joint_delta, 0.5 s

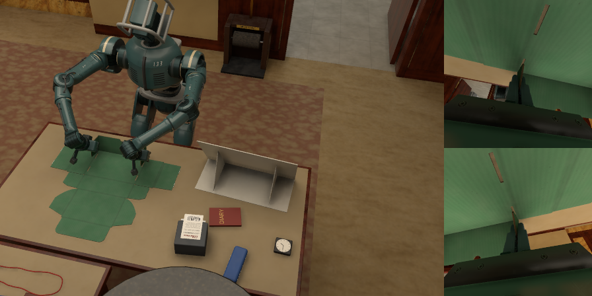R joints 94 18 -114 59 126 -102 35, 470 -151 49, -57 -2 -82, 4 -100 0, 2. L joints 93 13 -111 59 -52 99 -135, 460 90 47, -57 -3 -82, 5 -100 0, 2. Torso joints 313. Base. Camera 1647 741 1470, -68 -16 -72, -25 97 2

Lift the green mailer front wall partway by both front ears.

R591619481783404678629498 L601583461775411309646498
